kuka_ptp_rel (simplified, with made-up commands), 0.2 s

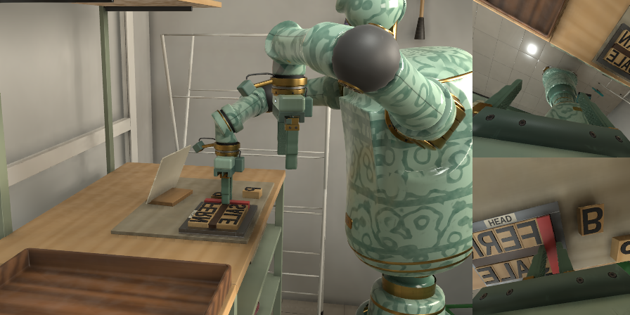R joints 88 50 -91 117 110 -102 114, 435 -208 49, 0 -1 -100, -24 -97 1, 21. L joints 133 51 -97 135 -97 108 -133, 332 185 254, 0 0 -100, 0 -100 0, 110. Torso joints 279. Camera 485 1246 494, -5 -97 -22, -100 5 0

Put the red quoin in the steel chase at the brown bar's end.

R: PTP_REL {A1 -0.05, A2 -0.02, A3 0.02, A4 -0.09, A5 -0.05, A6 0.08, A7 -0.08}
R: GRIP(35.8)
